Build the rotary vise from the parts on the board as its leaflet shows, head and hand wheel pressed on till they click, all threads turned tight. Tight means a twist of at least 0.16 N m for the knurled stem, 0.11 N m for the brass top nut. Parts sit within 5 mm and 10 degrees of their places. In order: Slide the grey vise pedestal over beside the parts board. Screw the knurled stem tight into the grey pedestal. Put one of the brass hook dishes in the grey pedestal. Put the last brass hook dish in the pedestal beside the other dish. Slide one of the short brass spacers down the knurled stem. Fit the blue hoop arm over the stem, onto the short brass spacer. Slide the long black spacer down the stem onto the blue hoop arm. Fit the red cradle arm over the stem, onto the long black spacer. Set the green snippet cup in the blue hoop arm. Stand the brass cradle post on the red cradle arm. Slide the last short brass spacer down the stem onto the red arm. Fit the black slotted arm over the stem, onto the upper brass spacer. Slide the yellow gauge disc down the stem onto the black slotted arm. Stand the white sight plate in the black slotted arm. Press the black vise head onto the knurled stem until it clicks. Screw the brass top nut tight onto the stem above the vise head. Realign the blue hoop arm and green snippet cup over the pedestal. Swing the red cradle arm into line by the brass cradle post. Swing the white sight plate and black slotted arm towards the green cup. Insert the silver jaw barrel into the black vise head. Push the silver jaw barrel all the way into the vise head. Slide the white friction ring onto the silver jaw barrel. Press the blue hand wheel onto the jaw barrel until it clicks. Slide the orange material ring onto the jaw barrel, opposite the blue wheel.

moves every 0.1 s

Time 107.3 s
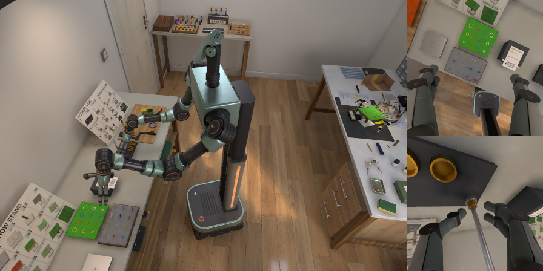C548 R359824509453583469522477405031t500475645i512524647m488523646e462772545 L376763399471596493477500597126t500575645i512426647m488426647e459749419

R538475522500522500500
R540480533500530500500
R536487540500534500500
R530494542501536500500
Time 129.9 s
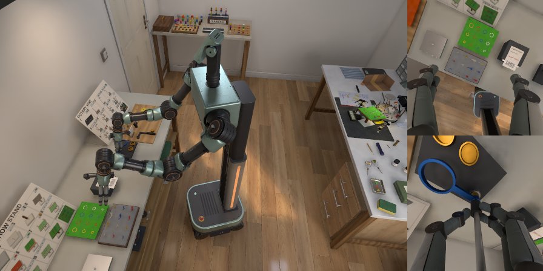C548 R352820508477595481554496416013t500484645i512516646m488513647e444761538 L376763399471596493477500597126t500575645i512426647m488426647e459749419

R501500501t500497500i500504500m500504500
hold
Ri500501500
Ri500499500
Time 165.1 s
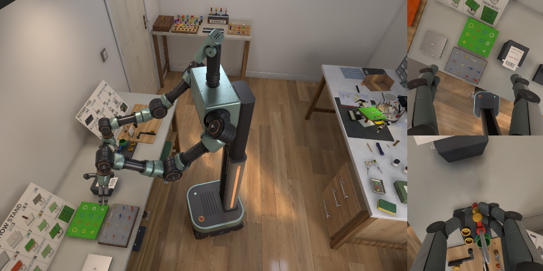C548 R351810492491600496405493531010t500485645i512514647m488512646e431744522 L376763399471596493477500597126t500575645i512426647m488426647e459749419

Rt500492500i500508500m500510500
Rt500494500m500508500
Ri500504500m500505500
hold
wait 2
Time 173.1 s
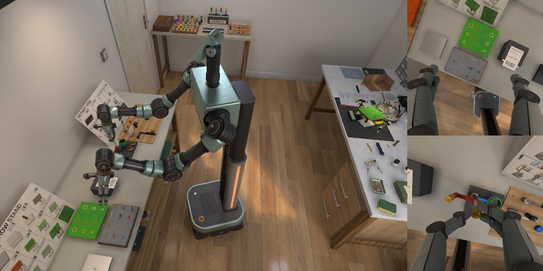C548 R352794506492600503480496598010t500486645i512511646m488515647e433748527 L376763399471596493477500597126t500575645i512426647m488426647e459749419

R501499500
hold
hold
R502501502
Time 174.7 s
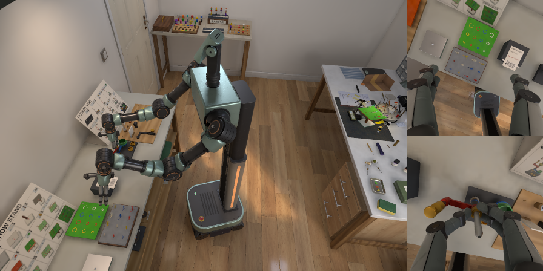C548 R352812507492600503479496598010t500486645i512511646m488515646e434749528 L376763399471596493477500597126t500575645i512426647m488426647e459749419

Rt500510496i500495498m500488496
Rm500489496
Rt500511495
Rt500512495m500488495
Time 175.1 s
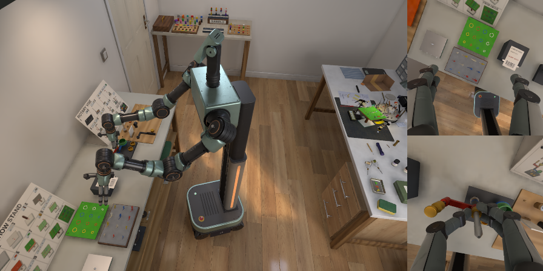C548 R352812507492600503479496598009t500486645i512510646m488515646e434749528 L376763399471596493477500597126t500575645i512426647m488426647e459749419

hold
hold
Rt500509497i500497499m500491497
Rt500503499i500499500m500497499
Rt500499500i500501500m500501500
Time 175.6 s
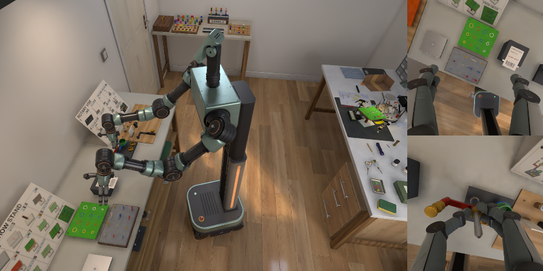C548 R352812507492600503479496598010t500485645i512510646m488515646e434749528 L376763399471596493477500597126t500575645i512426647m488426647e459749419

Rt500498500i500502500m500502500
Rt500497500i500504500m500503500
Rt500496500i500505500m500504500
Rt500493500i500509501m500507500
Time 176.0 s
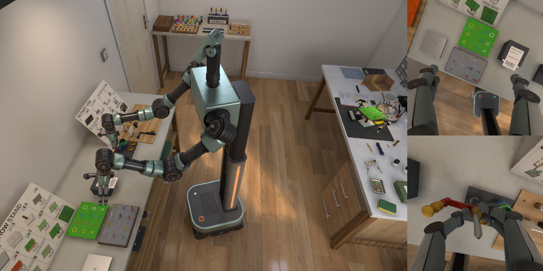C548 R352812507492600503479496598017t500482645i512514646m488518646e434749528 L376763399471596493477500597126t500575645i512426647m488426647e459749419

Rt500495500i500508501m500504500
hold
Rt500499500i500503500
Ri500502500
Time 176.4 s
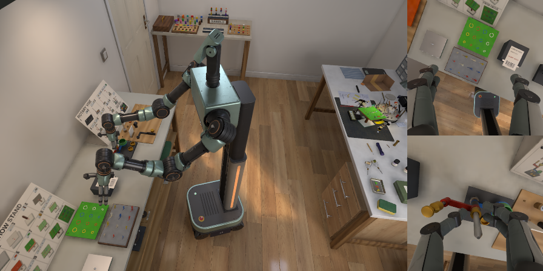C548 R352812507492600503479496598028t500477645i512522647m488522647e434750528 L376763399471596493477500597126t500575645i512426647m488426647e459749419

hold
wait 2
R501497500
R501490500
R504484502499500499500
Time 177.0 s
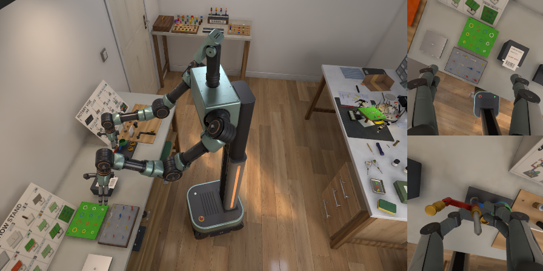C548 R352810507492600502479496598028t500477645i512522647m488522647e434749528 L376763399471596493477500597126t500575645i512426647m488426647e459749419

R514487509498496495500
R524494517496489492500
R528502524496480492500
R527508527497472495500
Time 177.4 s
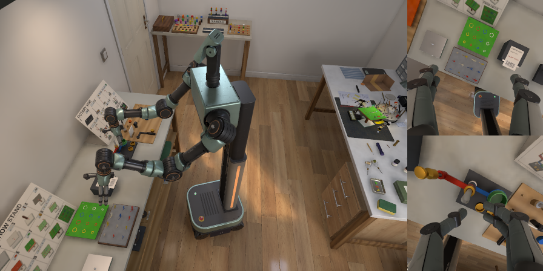C548 R362809514501600497458503591028t500477645i512522647m488522647e438755534 L376763399471596493477500597126t500575645i512426647m488426647e459749419

R523510526497468498500
R520511525498468499500
R517513525499467500500
R515513523499467501500
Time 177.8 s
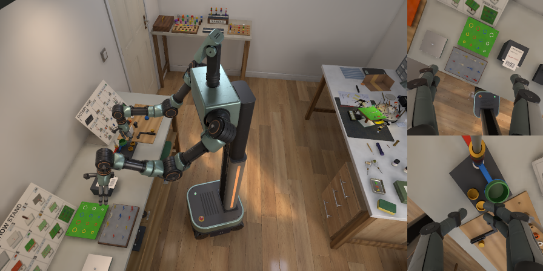C548 R370814525504600496420506560028t500477645i512522647m488522647e445762543 L376763399471596493477500597126t500575645i512426647m488426647e459749419

R513513524499467501500
R513514526500467501500
R511515526500467502500
R510517527500467502500
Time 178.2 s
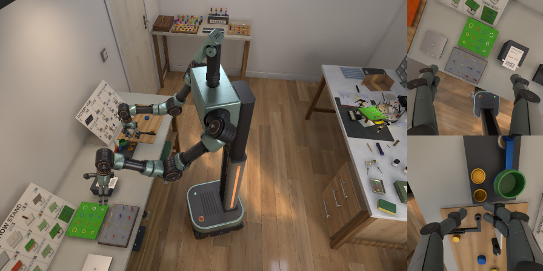C548 R375821536503600497401504515028t500477645i512522647m488522647e451766551 L376763399471596493477500597126t500575645i512426647m488426647e459749419

R508517528501467503500
R507517526501468503500
R505515523501471503500
R503513520501475504500
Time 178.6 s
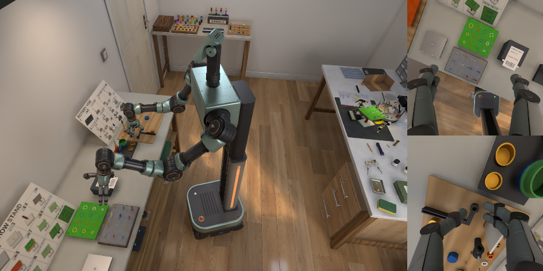C548 R377828547500600499405500470028t500477645i512522647m488522647e455768559 L376763399471596493477500597126t500575645i512426647m488426647e459749419

R501507512500481504500
R501503506500487503500
hold
R501500500500498500500
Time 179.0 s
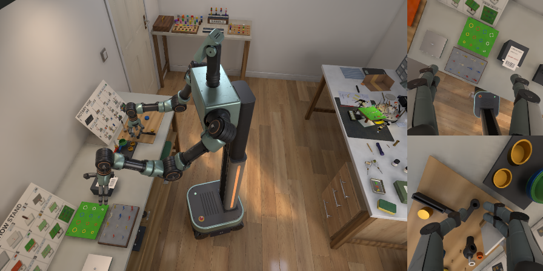C548 R377830549497600499411497455028t500477645i512522647m488522647e458769562 L376763399471596493477500597126t500575645i512426647m488426647e459749419

hold
hold
R502506500500501500500
R503514500500502501500
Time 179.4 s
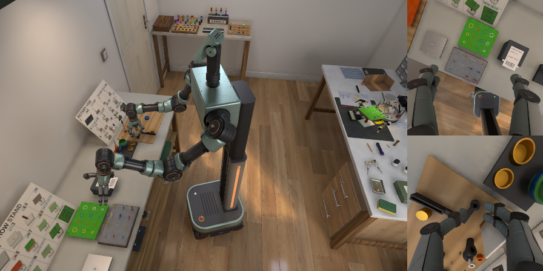C548 R377832549497600499411497455028t500477645i512522647m488522647e457769562 L376763399471596493477500597126t500575645i512426647m488426647e459749419

R502517499
R502515499
R501508500500500500500
R501501500
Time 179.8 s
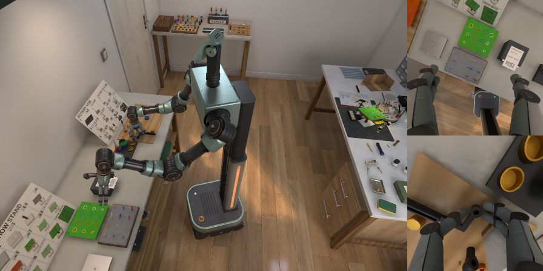C548 R377838549497600499410496456028t500477645i512522647m488522647e458769560 L376763399471596493477500597126t500575645i512426647m488426647e459749419

hold
hold
Rt500504500i500496500m500496500
Rt500511500i500489500m500489500
Rt500505499i500496499m500496499
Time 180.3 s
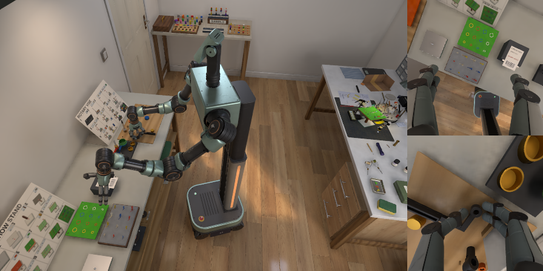C548 R377838549497600499410496456021t500481645i512519647m488519647e458769560 L376763399471596493477500597126t500575645i512426647m488426647e459749419

Rt500502500i500498500m500498500
Rt500503499i500498499m500498499
Rt500512496i500490497m500491497
Rt500520491i500484494m500484494
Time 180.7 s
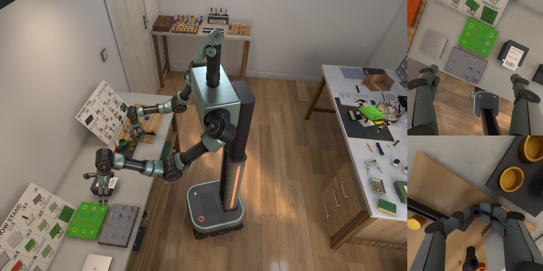C548 R377838549497600499410496456014t500485645i512516646m488515646e458769560 L376763399471596493477500597126t500575645i512426647m488426647e459749419

Rt500522489i500482493m500482493
hold
hold
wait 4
R501498500
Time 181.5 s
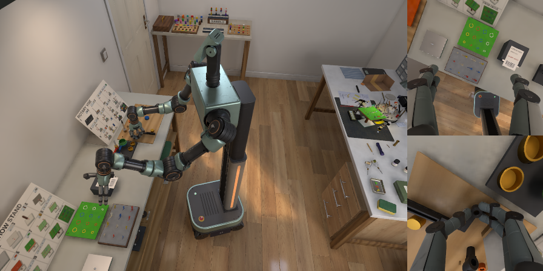C548 R377838549497600499410496456011t500486644i512514646m488514646e458769560 L376763399471596493477500597126t500575645i512426647m488426647e459749419

R501491500
R501481499500499500500
R498470495500492500500
R495463490500485500500
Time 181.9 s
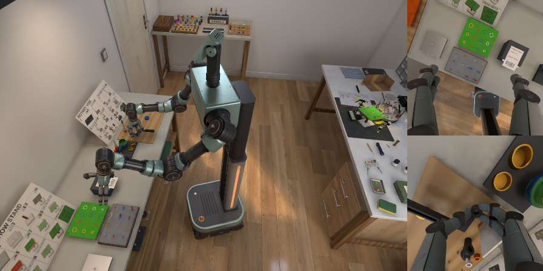C548 R376828548497600498414496449011t500486644i512514646m488514646e458769561 L376763399471596493477500597126t500575645i512426647m488426647e459749419

R491458482500477500500
R488457476500470500500
R486459474500468500500
R485461474500467499500
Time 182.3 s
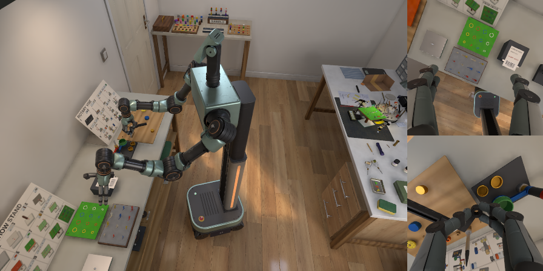C548 R370811538497600497444496417011t500486644i512514646m488514646e451766555 L376763399471596493477500597126t500575645i512426647m488426647e459749419

R486465474501467499500
R486468473500467500500
R485470471500467500500
R483471470500467500500
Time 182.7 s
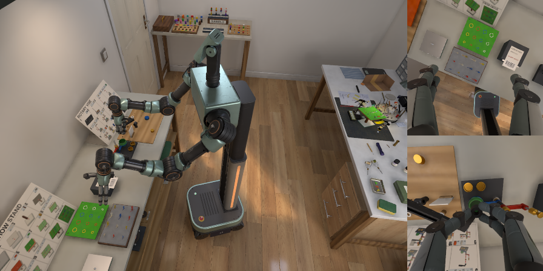C548 R363797526500600497490497401011t500486644i512514646m488514646e441759545 L376763399471596493477500597126t500575645i512426647m488426647e459749419

R482474468500468500500
R481477466500468500500
R482485466500470501500
R484494469500475501500
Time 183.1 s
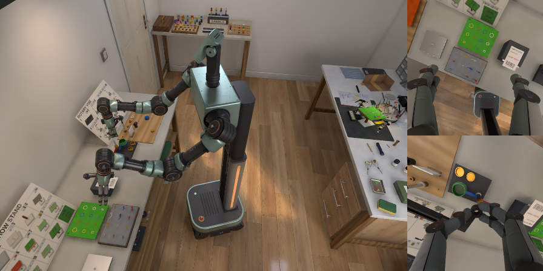C548 R354790511501600497535496407011t500486644i512514646m488514646e431748534 L376763399471596493477500597126t500575645i512426647m488426647e459749419

R490504480500483500500
R496511493500491501500
R500509499
R502503501
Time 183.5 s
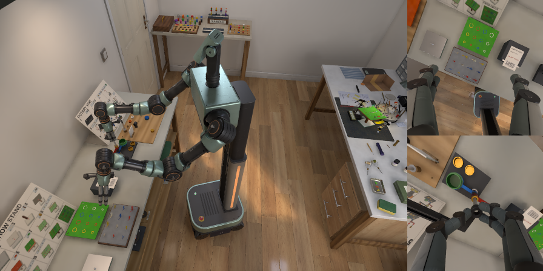C548 R352794508501600497547497412011t500486644i512514646m488514646e428744530 L376763399471596493477500597126t500575645i512426647m488426647e459749419

hold
hold
R502500500500502500500
R502503500501503499500
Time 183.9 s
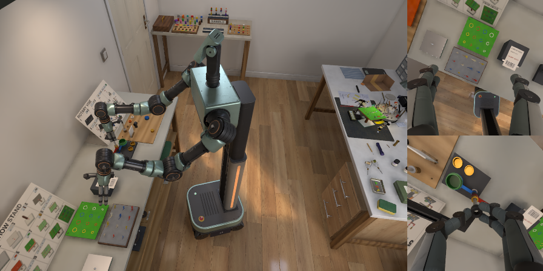C548 R352794508502600497545497411011t500486644i512514646m488514646e429744530 L376763399471596493477500597126t500575645i512426647m488426647e459749419

R502505500
R502506501
R502509501
R502512501
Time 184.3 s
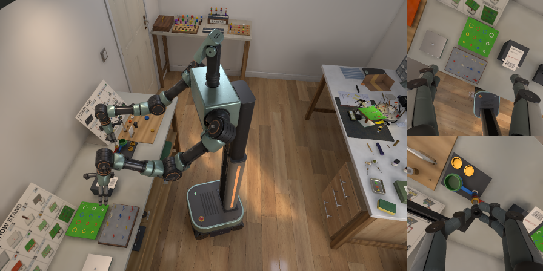C548 R352798508502600498544497410011t500486644i512514646m488514646e428744530 L376763399471596493477500597126t500575645i512426647m488426647e459749419

R502519500
R502524500
R502521500
R502516500
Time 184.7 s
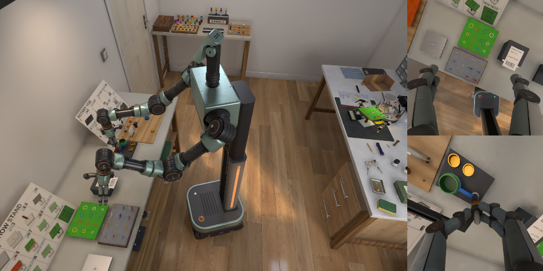C548 R352807508502600498544497410011t500486644i512514646m488513646e428744530 L376763399471596493477500597126t500575645i512426647m488426647e459749419

R503508500
hold
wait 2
Rt500511496i500491497m500492497
Rt500501500i500499500m500499500
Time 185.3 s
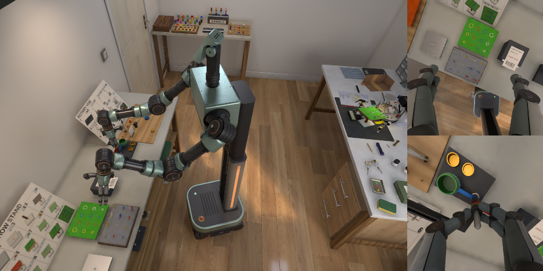C548 R352809508502600498544497410011t500486644i512514646m488514646e428744530 L376763399471596493477500597126t500575645i512426647m488426647e459749419

Rt500499500i500501500m500501500
R502499500t500498500i500503500m500503500
Rt500497499i500504500m500504500
Rt500492500i500509500m500509500
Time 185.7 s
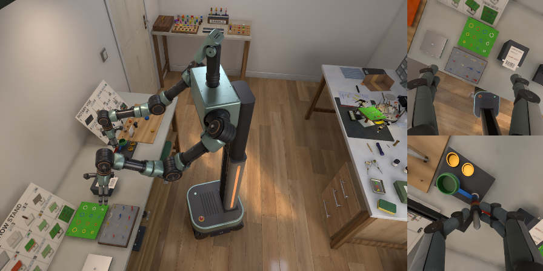C548 R352809508502600498544497410017t500482645i512517646m488516646e428744530 L376763399471596493477500597126t500575645i512426647m488426647e459749419

Rt500482500i500516500m500517500
Ri500515500m500516500
Ri500511500
hold
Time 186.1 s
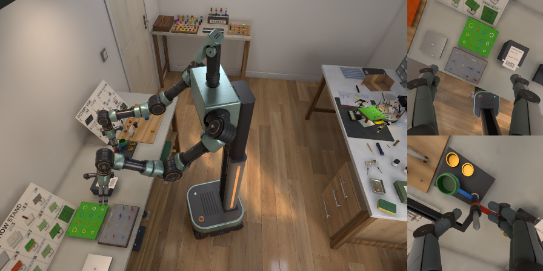C548 R353809508502600498544497410050t500465645i512532646m488532646e428744530 L376763399471596493477500597126t500575645i512426647m488426647e459749419

hold
hold
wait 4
R502494501
R502485501
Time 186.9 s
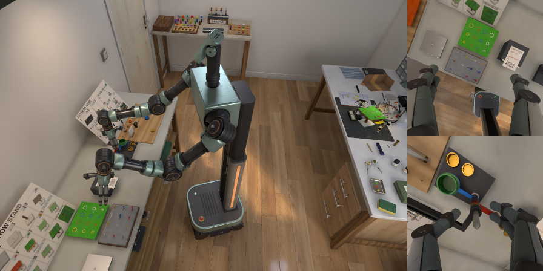C548 R352808508502600498544497410053t500464645i512534646m488534646e428744530 L376763399471596493477500597126t500575645i512426647m488426647e459749419

R508482506500504500500
R519485516500511500500
R530493526500517500500
R536500536500522500500
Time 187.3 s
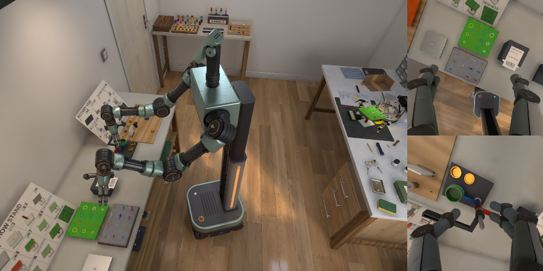C548 R359802513501600497531497405053t500464645i512534646m488534646e436753534 L376763399471596493477500597126t500575645i512426647m488426647e459749419

R540506546500527500500
R538510550500530499500
R535512553500532499500
R530513554500533499500
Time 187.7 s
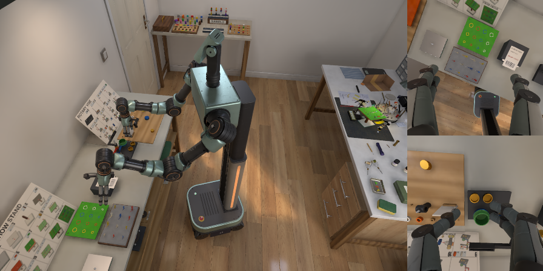C548 R375806534500600497487497401053t500464645i512534646m488534646e451767552 L376763399471596493477500597126t500575645i512426647m488426647e459749419

R526514555500534499500
R521514555500535500500
R517514555500534500500
R514514555500534499500
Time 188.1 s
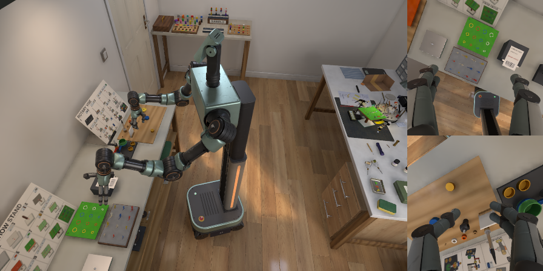C548 R385813558499600498440497420053t500464645i512534646m488534646e462766577 L376763399471596493477500597126t500575645i512426647m488426647e459749419

R510514556500535499500
R505514556500535500500
R502515559501535500500
R498515559501534500500
